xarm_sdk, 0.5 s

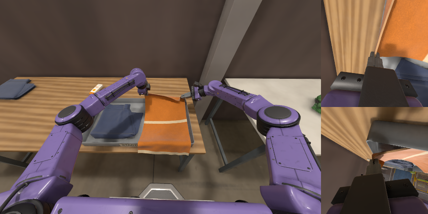R 696 -148 113, 26 76 -59, -92 0 -39, 3. L 707 121 125, 38 -8 -92, -92 1 -39, 3. Base. Camera 128 2 646, 66 2 -75, 3 -100 0
right.set_servo_cartesian([696.3, -147.8, 112.8, -146.3, 44.7, -65.1])
right.set_gripper_position(24)
left.set_servo_cartesian([707.3, 121.5, 125.4, -157.2, -4.3, -92.2])
left.set_gripper_position(26)
base.move(0.0, 0.0, 0.0)

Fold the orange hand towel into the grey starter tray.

right.set_servo_cartesian([708.2, -148.0, 110.3, -144.8, 40.3, -65.6])
right.set_gripper_position(0)
left.set_servo_cartesian([719.4, 120.9, 121.3, -154.1, -4.1, -92.5])
left.set_gripper_position(0)
